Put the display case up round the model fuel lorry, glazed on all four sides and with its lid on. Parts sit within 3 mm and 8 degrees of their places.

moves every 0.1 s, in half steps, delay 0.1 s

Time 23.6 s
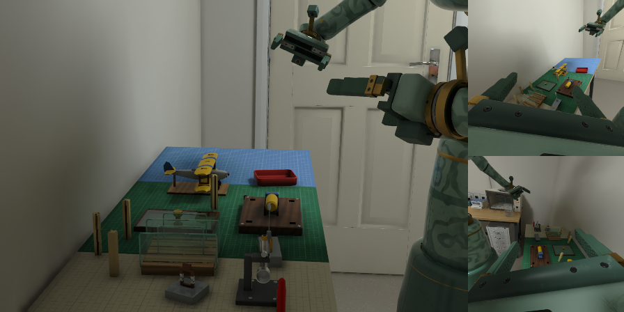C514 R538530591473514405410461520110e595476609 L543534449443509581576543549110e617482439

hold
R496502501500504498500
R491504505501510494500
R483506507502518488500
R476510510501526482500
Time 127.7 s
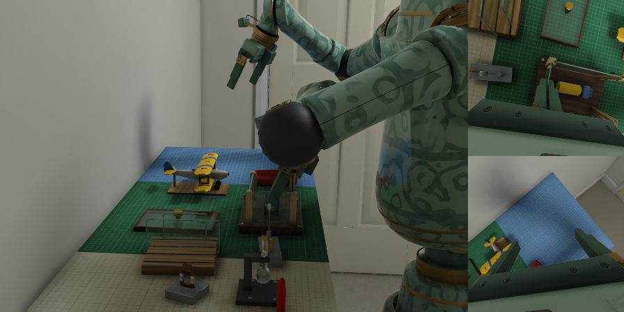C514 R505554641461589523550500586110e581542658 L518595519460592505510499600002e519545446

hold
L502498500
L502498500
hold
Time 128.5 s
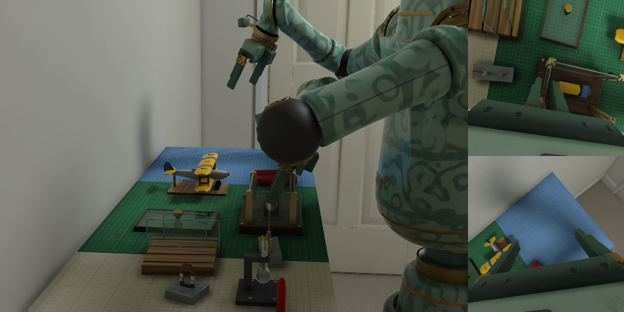C514 R505554641461589523550500586110e581542658 L518593518460592505510499600018e519544447

L473434481
L449450466498498500500
L429472452498496500500
L420490444e528508435
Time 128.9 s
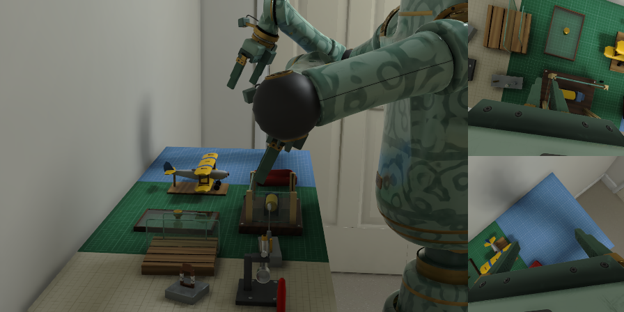C514 R505554641461589523550500586110e581542658 L508581512460592504508499600018e518534438

L418496443500496502500
L418500443
L418498443498496502500
L418500443
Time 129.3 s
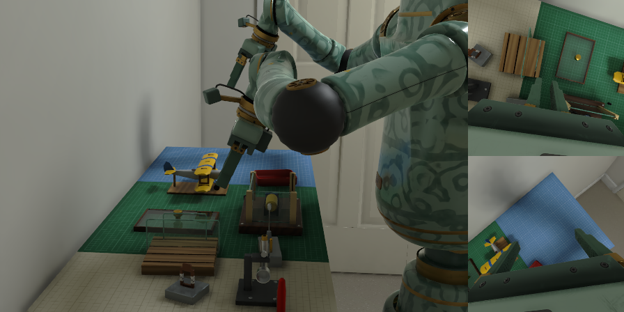C514 R505554641461589523550500586110e581542658 L493581501460592503506500600018e523536429

L420500446500496502500
L427510450
L441520458500498502500
L467530475
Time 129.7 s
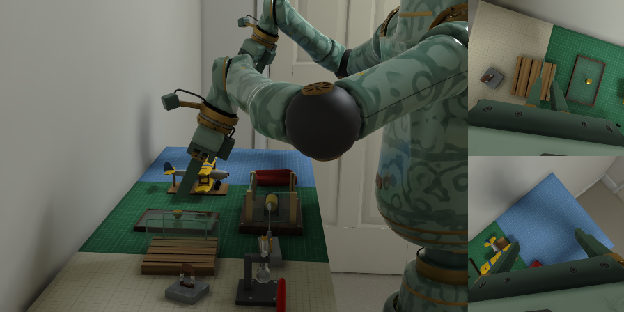C514 R505554641461589523550500586110e581542658 L475583490459591502504500600018e527537423

L490534492
L500524500
hold
hold
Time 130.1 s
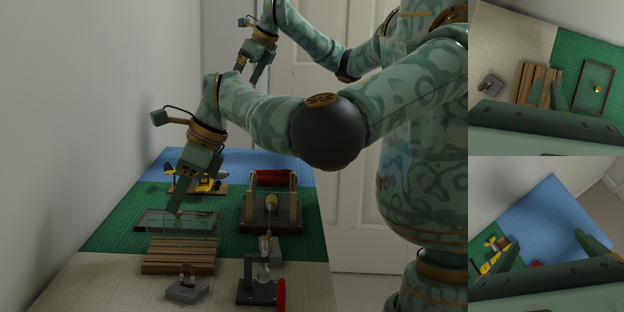C514 R505554641461589523550500586110e581542658 L473588489459591502504500600018e528539423

hold
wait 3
L502514500
L502530500
L502536500498498500500
